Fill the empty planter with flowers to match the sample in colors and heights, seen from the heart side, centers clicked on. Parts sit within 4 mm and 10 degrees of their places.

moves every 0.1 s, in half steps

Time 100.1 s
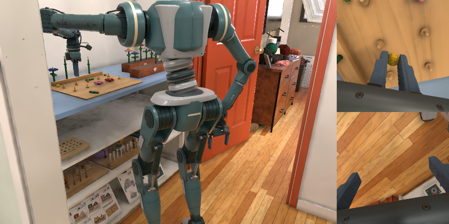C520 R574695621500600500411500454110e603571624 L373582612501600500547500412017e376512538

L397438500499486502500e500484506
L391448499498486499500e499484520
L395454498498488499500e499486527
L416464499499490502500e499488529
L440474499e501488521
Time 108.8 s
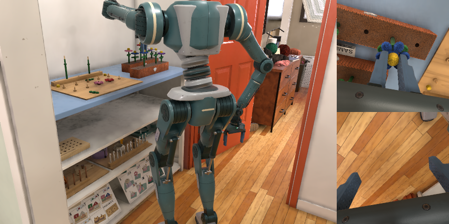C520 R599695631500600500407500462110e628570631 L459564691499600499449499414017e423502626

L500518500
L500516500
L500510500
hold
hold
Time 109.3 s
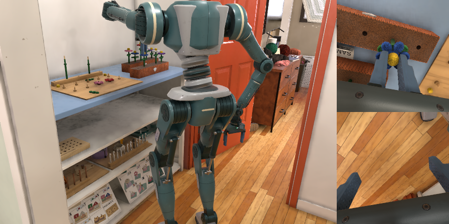C520 R599695631500600500407500462110e628570631 L459567691499600499449499414017e423504626

hold
hold
hold
L499500498
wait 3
L500512500
L500522500
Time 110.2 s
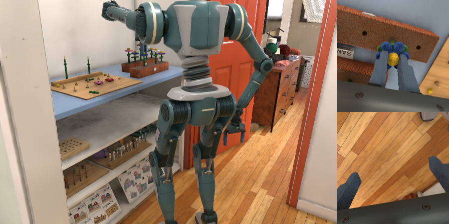C520 R599695631500600500407500462110e628570631 L458568691500600499449499414017e422504626

L500522500
L500516500500500500510
hold
hold
hold
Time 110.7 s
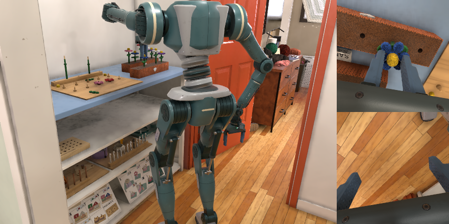C520 R599695631500600500407500462110e628570631 L458571691500600499449499414027e422506626

L498498499
L498486499
L500470500
L501462498
L497466489500500500503
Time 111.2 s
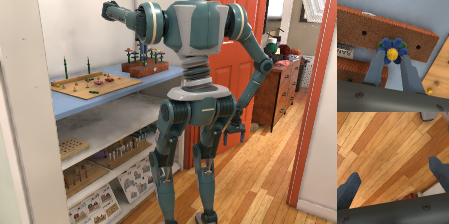C520 R599695631500600500407500462110e628570631 L458566691500600499449499414027e422503625

L481480456
L463496420
L452518397
L449532387e431502406
L449540386
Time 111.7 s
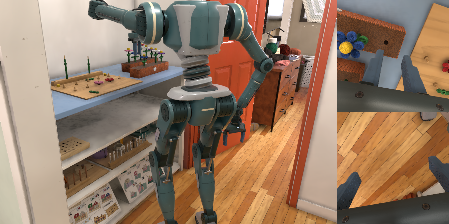C520 R599695631500600500407500462110e628571631 L448567670499600500449499414030e407502608

L450540384
L450542384
L448542383
L447540385
L449540386499498498500
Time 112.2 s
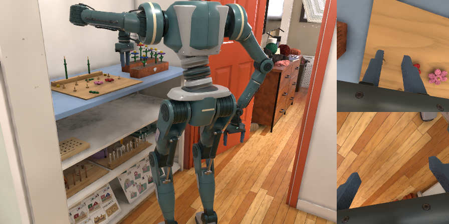C520 R599695631500600500407500462110e628571631 L434578640499600500449500414030e395509577

L449540386
L449540386
L449540386
L450538392
L461530413
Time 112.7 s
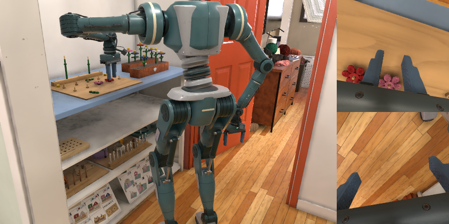C520 R599695631500600500407500462110e628571631 L420589610501600500449501414030e399517539

L473522437
L486512467
L494504490499500502500
hold
hold
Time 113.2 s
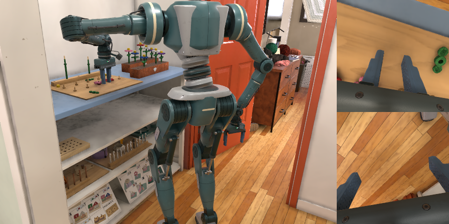C520 R599695631500600500407500462110e628571631 L416592602500600500449500414030e404519530

B500501501
B502504511
B504508528
B507513545
B508515552
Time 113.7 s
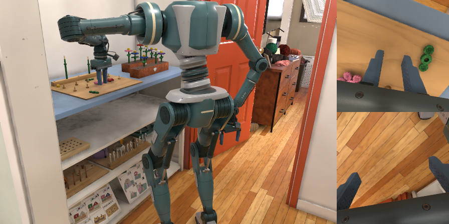C520 R591695637500600500410500456110e621571639 L411592594500600500456500410030e404519521

B507515549
B505511537
B503505518
hold
hold
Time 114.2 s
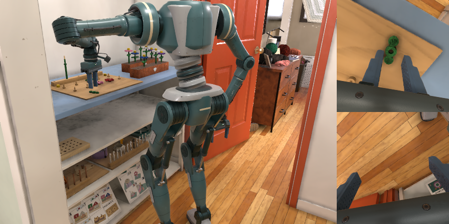C520 R579695643500600500416500446110e608571649 L405592581500600500466500406030e406519508

hold
hold
hold
hold
L500516500
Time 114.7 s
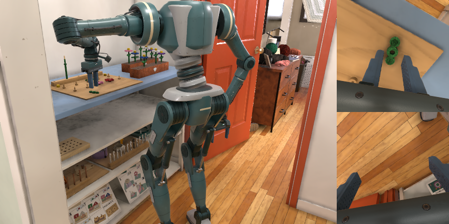C520 R580695643500600500416500446110e608571649 L405592582500600500466500406030e405519508

L498530501500502500500
L498532499
L500526500
L500518500
L500510500
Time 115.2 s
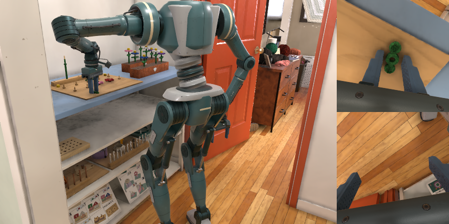C520 R579695643500600500416500446110e608571649 L405599582500600500465500406030e404518511

L500504500
hold
hold
L500500500500500500470
hold
hold
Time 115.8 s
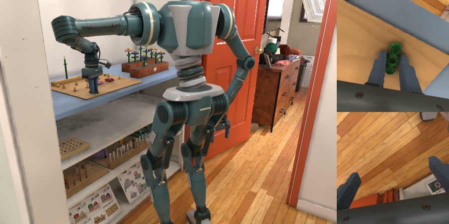C520 R579695643500600500416500446110e608571649 L405599582500600500465500406020e403518511

hold
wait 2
L500492500
L498482501
L492470508503504503500
L481462516505508505500
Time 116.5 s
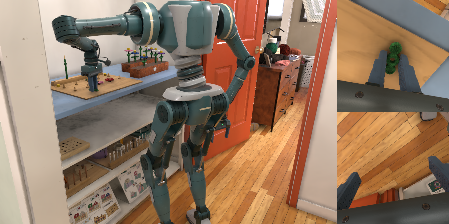C520 R579695643500600500416500446110e608571649 L404596582499600501464500407020e404518510

L458454535505510505500
L435448553504510507500
L421442566504510507500
L418440568504510507500
L418438568504510509500
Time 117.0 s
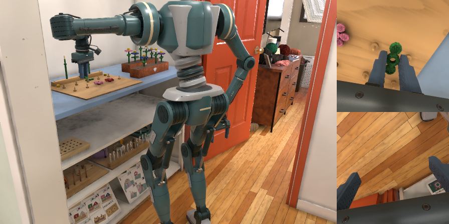C520 R579695643500600500416500446110e608571649 L388581596494600505455502411020e398516519

L418438568504512509500
L418438568504512509500
L418440568504510509500e477474564
L418440568504510509500e479470567
L419438566504510509500e482470568
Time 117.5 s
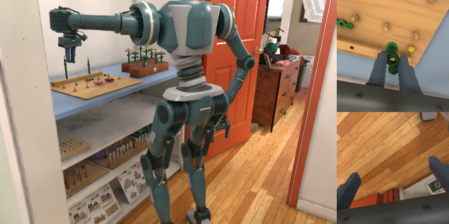C520 R579695643500600500416500446110e608571649 L366564615487599510446502416019e391511536

L424442563504510509500
L432450557504508509500
L453480537502506507500
L474508520501504504500
L488514505
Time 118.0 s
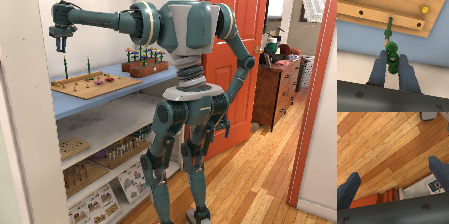C520 R579695643500600500416500446110e608570649 L352556627483598513440500420019e389507550

L498506501
hold
hold
hold
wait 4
L511506505495532505500
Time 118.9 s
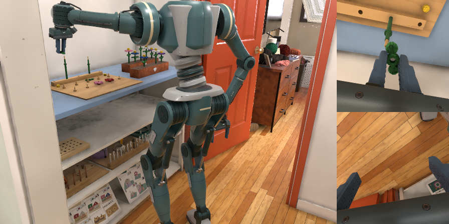C520 R579695643500600500416500446110e608571649 L352557627482598513440500420019e389507550

L520510509490560508500
L520510509492546506500
L513510505497518503500
L506514502
L502516501
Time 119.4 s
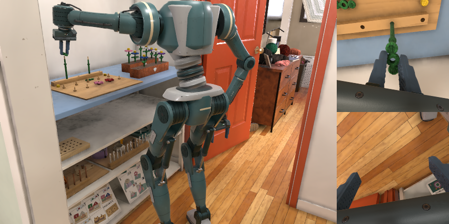C520 R579695643500600500416500446110e608570649 L356559629482597514420494441019e389508550

L500518500
L502518501
L502516499
L505514497
L503514497
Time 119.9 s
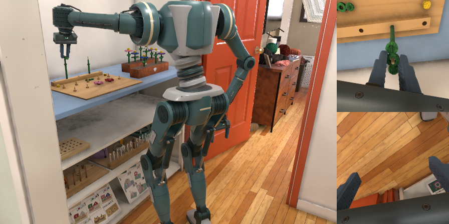C520 R579695643500600500416500446110e608570649 L356564629482597514420494441019e389509549

L501514498499500498500
L498512499492500490500
L498508501485500479500
L497506503481500477500
L497506503483500477500
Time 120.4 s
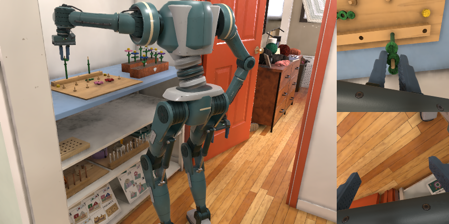C520 R579695643500600500416500446110e608570649 L356567629494600505419498441019e389509557

L498504501489500487500
hold
hold
L501510498
L500522500e500502500
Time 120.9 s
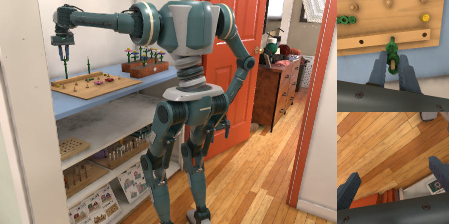C520 R579695643500600500416500446110e608570649 L356568629500600500419500441019e389510561

L500524500501500498500e499502504
L499514502501500498511
L500508500
hold
hold
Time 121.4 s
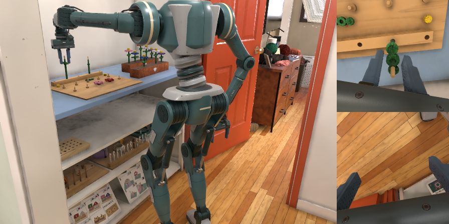C520 R579695643500600500416500446110e608570648 L356572629501600500419501441030e389510562

L500494500
L500470500502498501500
L500440500502496501500
L502408501500492500500
L512394503498484499529
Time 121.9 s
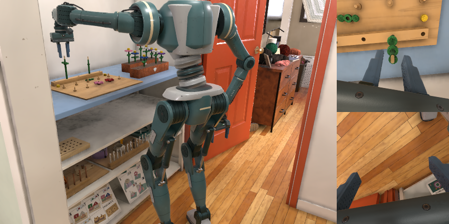C520 R579695643500600500416500446110e608570648 L356560629501600501421501439030e389506561

L547426510500472500500
L583478515500460500500e503486482
L599534517500456500500e500500484
L601570518501458498500
L599586515501462498500
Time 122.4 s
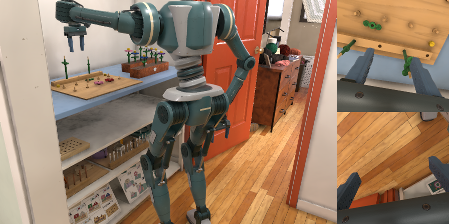C520 R580695643500600500416500446110e608570649 L375557632500600500445500416059e389504558

L599588515501462498500
L601588516501462498500
L599586517501462498500
L595584516501464498500
L589578515501466498500e502520542
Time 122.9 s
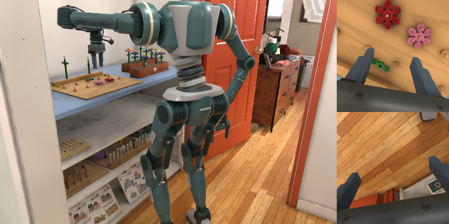C520 R580695643500600500416500446110e608571649 L401580636500600500477500403059e389511563

L574562511502472499500e503514536
L552542507502480499500
L526524503500490500500
hold
hold
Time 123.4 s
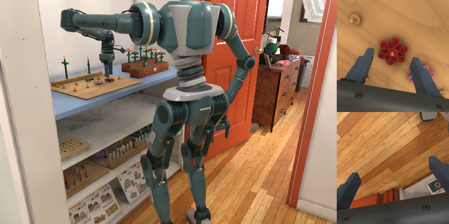C520 R579695643500600500416500446110e608570649 L413590638500600501492500400059e389513569

hold
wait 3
L498498499
hold
hold
hold
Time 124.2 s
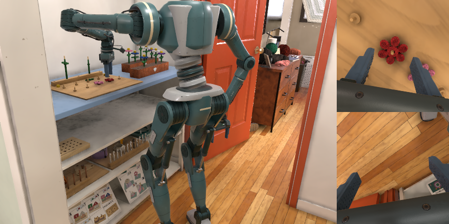C520 R579695643500600500416500446110e608571649 L412590638500600501492501400059e389513569

L499514502
L499526502498498499500
L500532500
L500526500
L500518500
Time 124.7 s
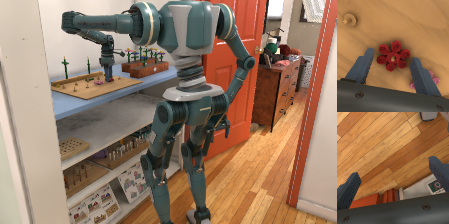C520 R579695643500600500416500446110e608571649 L412596638500600500493500400059e390515571

L500510500
L500504500
hold
L500500500500500500477
hold
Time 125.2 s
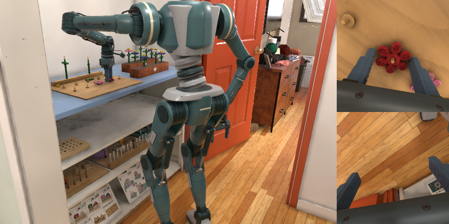C520 R579695643500600500416500446110e608571649 L412597638500600500493500400051e390516571

hold
hold
hold
hold
L502484501
L500468500
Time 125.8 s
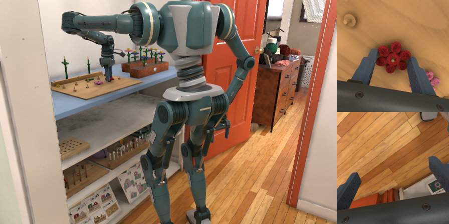C520 R579695643500600500416500446110e608571649 L412595638500600500493500400048e390516571

L496464499502496501500
L486466496500488500500
L457456491500482500500
L424442482500480500500
L401434476500478500500
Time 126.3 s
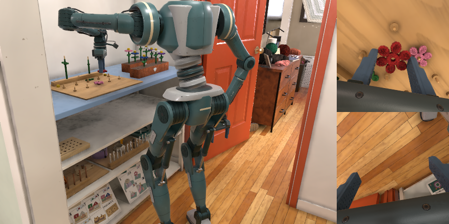C520 R579695643500600500416500446110e608571649 L401582635500600500506500400048e389512564

L393432474498478499500e500476461
L391432476498478499500
L391430476499476502500
L389430473499476502500
L389430473499476502500
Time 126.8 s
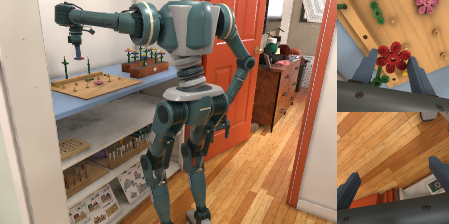C520 R579695643500600500416500446110e608571649 L372563629501600500527500404048e389507556

L395434475499478502500
L405442477499480502500
L432470484499486502500
L461500492498492501500
L484512498
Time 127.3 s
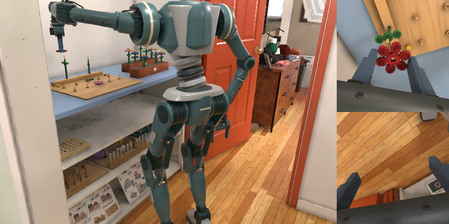C520 R579695643500600500416500446110e608571649 L353555625501600500540500408048e389505559

hold
L500502500
hold
hold
hold
L502500501
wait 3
L505508512502500501500
